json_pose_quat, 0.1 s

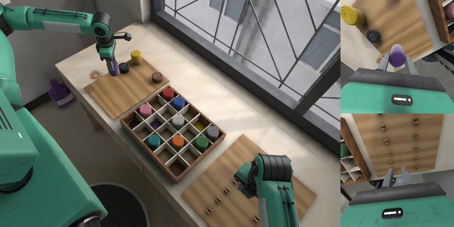R 503 -381 189, 0 0 -100, 1 -100 0, 25. L 519 375 170, 0 0 -100, -71 -71 0, 44. Base. Camera 191 -337 935, 38 38 -85, 73 -68 2
{"right": {"position": [0.503, -0.381, 0.189], "rotation": [0.000, 1.000, 0.004, -0.002], "gripper": 0.025}, "left": {"position": [0.519, 0.375, 0.170], "rotation": [0.000, -0.924, 0.382, -0.002], "gripper": 0.044}, "base": [0.000, 0.000, 0.000]}

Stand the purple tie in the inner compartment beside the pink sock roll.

{"left": {"position": [0.518, 0.321, 0.171], "rotation": [-0.001, -0.924, 0.382, -0.002], "gripper": 0.042}}
